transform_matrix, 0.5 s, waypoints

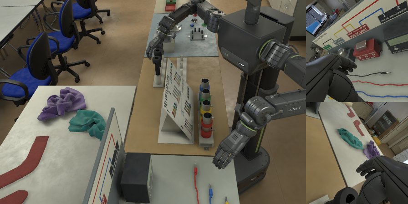R 354 -407 242, 0 1 -100, 100 -3 0, 75, tips 12 -4 104, 17 83 105, 3 83 105, -11 83 103, -23 83 89. L 562 440 356, 0 0 -100, -100 0 0, 81, tips 13 10 103, 18 -89 104, 3 -90 105, -11 -90 102, -24 -88 86. Base. Camera 1013 830 1140, -32 -66 -67, -86 50 -8
right matrix: 0.033 0.999 0.003 0.354 0.999 -0.033 0.010 -0.407 0.010 0.003 -1.000 0.242; gripper: 0.075; thumb: 0.012 -0.004 0.104; index: 0.017 0.083 0.105; middle: 0.003 0.083 0.105; ring: -0.011 0.083 0.103; little: -0.023 0.083 0.089
left matrix: 0.000 -1.000 -0.002 0.562 -1.000 0.000 0.000 0.440 0.000 0.002 -1.000 0.356; gripper: 0.081; thumb: 0.013 0.010 0.103; index: 0.018 -0.089 0.104; middle: 0.003 -0.090 0.105; ring: -0.011 -0.090 0.102; little: -0.024 -0.088 0.086
base: 0.000 0.000 0.000

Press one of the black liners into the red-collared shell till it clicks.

right matrix: 0.096 0.995 -0.006 0.345 0.995 -0.096 0.005 -0.425 0.005 -0.006 -1.000 0.231; gripper: 0.074
left matrix: 0.001 -1.000 -0.001 0.562 -1.000 -0.001 0.001 0.440 -0.001 0.001 -1.000 0.356
